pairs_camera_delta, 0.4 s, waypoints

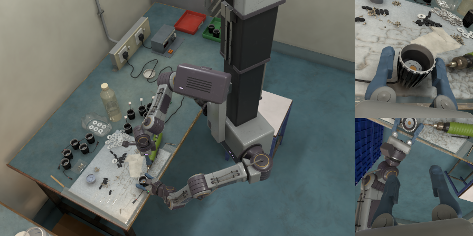R -132 174 1620, 9 61 79, -15 -78 61, 46. L -172 314 1794, -76 -25 60, 58 -67 46, 56. Base. Camera 1632, -8 -60 -79

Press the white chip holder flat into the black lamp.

R: position x=+0 y=+0 z=+0 | L: position x=+16 y=+6 z=-8 rotation rx=+0.5 ry=+0.1 rz=-0.1 | base forward=+0 left=+0 turn_left=+0.0
